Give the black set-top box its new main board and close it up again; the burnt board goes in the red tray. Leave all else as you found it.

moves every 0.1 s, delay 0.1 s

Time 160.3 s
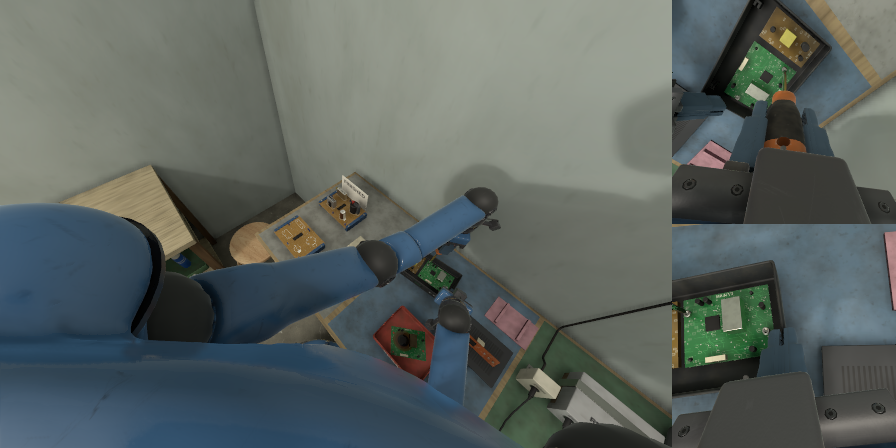C555 R602692310544574551576500435002e548647205 L590662339501600500525500597033e521605299

L500507500500504500500
L500505499500524500500
L500503499500545500500
L499503499500554500500
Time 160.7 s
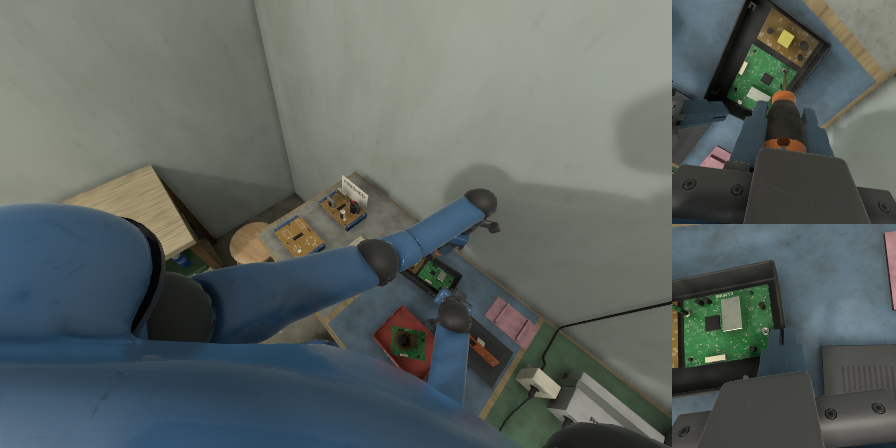C555 R603692311544574551576500435002e548647206 L591664340500600500549500587033e522604299

L499503499500556500500
L498503499500556500500
L498503499500556500500
L498503500500556500500
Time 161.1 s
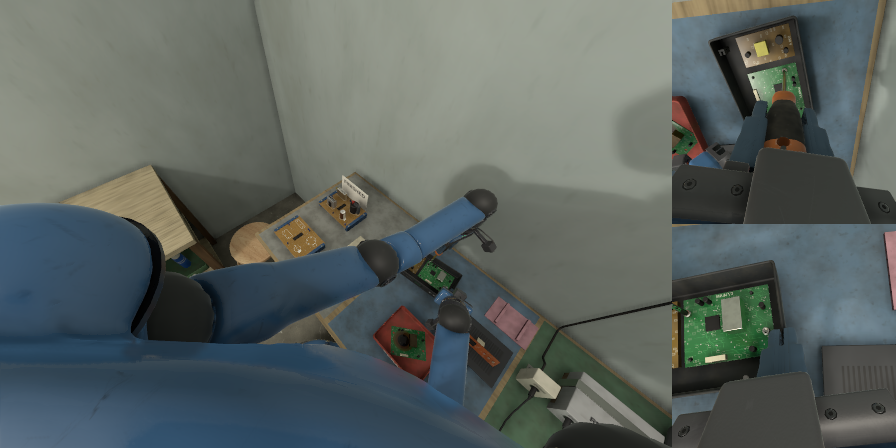C555 R602692310544574551576500435002e548647206 L590664339500600500595500532033e521605299

L498503500500556500500
L498503500500557500500
L498503501501557500500
L498503501500556500500
